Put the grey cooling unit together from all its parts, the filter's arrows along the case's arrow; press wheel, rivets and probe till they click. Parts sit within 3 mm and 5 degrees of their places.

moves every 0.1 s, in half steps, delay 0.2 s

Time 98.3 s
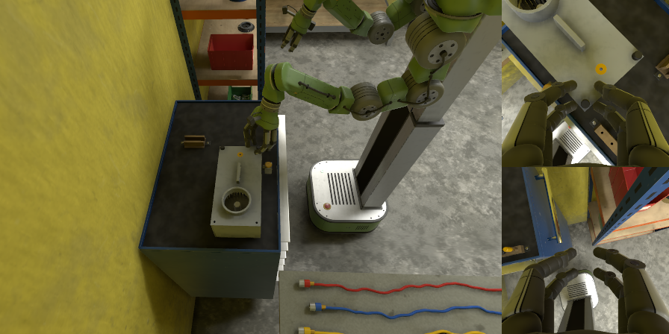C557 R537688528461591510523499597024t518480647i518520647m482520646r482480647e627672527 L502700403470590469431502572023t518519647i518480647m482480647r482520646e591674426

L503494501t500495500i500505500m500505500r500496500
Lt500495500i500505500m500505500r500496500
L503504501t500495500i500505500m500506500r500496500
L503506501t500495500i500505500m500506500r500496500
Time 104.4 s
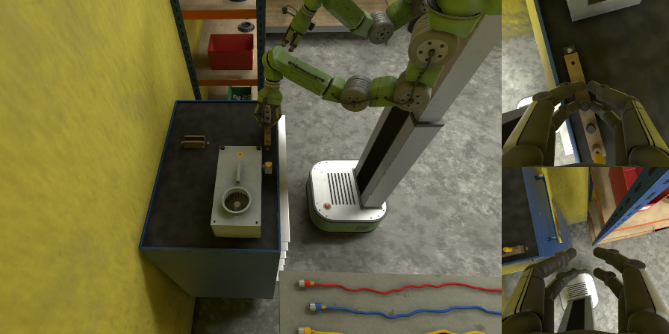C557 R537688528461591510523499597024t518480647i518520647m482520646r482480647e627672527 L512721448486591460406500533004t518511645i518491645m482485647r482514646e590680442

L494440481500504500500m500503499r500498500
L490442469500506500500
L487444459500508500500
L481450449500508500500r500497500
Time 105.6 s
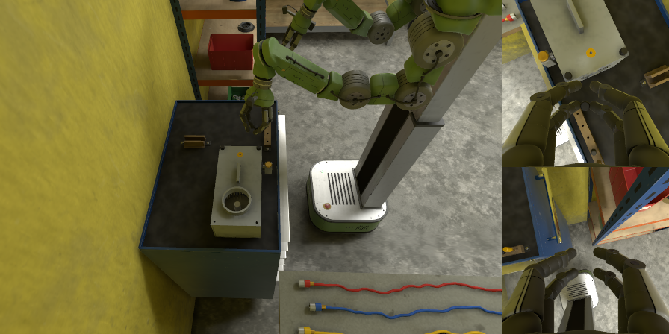C557 R537688528461591510523499597024t518480647i518520647m482520646r482480647e627672527 L499694416481591463412501547011t518514646i518486647m482486647r482514647e583667433

L461484396499512503500
L463488395498512501500
L463490395498512501500
L462492398499512503500
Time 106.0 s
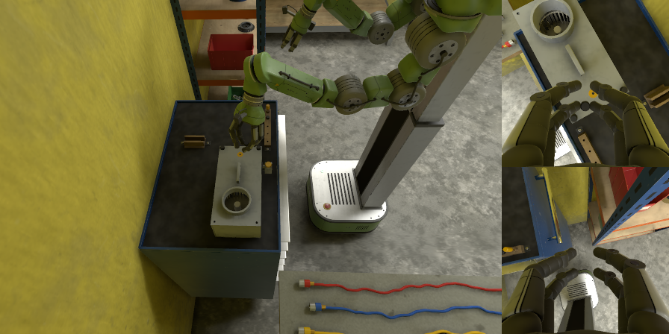C557 R537688528461591510523499597024t518480647i518520647m482520646r482480647e627672527 L491690395478591465416500554012t518514646i518486647m482486646r482515647e576664425

L460492399499512503500
L462494398499512503500m500504499
L461496396499512503500r500495498
L462498398501512502500
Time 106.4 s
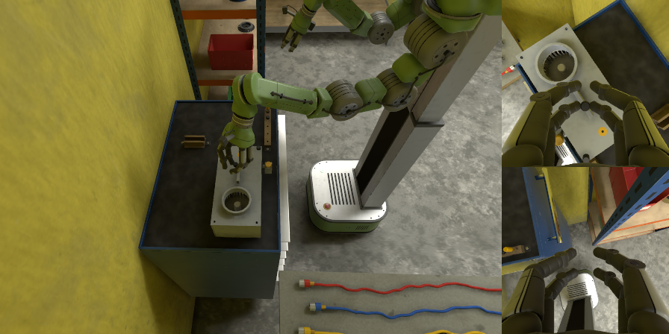C557 R537688528461591510523499597024t518480647i518520647m482520646r482480647e627672527 L482689374475591467421501561012t518514646i518486647m482486646r482514647e568660415

L462500398498512501500
L462504402499512503500
L464510408499512503500m500505499
L470514421499510503500
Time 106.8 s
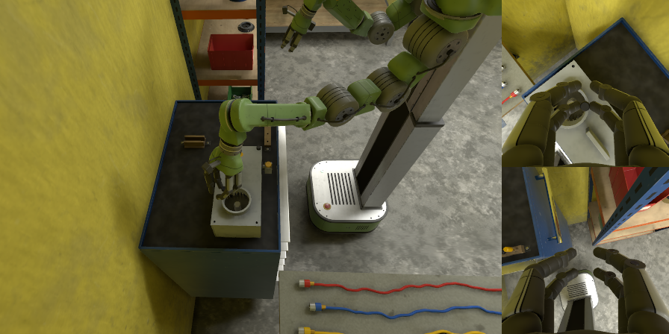C557 R537688528461591510523499597024t518480647i518520647m482520646r482480647e627672527 L474689352473591469426501568012t518514646i518486647m482485647r482514646e561653403

L477522437
L486526462499504503500m500505498
L493524483
L499518498
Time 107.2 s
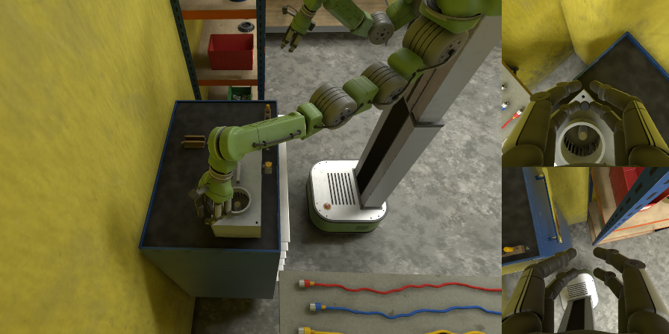C557 R537688528461591510523499597024t518480647i518520647m482520646r482480647e627672527 L467693336471591471430500572012t518514646i518486647m482486647r482514646e554643392

Lm500505498r500495499
hold
hold
Lm500505498
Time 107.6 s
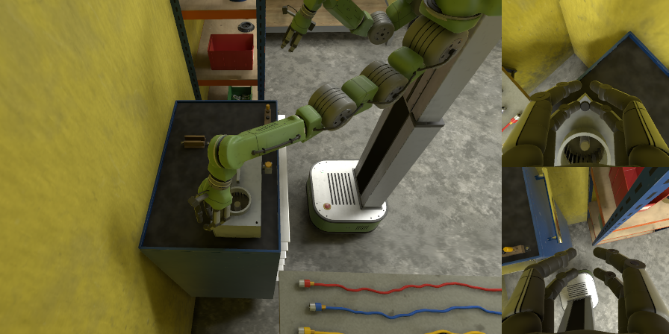C557 R537688528461591510523499597024t518480647i518520647m482520646r482480647e627672527 L467697335470591471431500572012t518514646i518486647m482486647r482514647e554642390

hold
Lm500506498
hold
hold
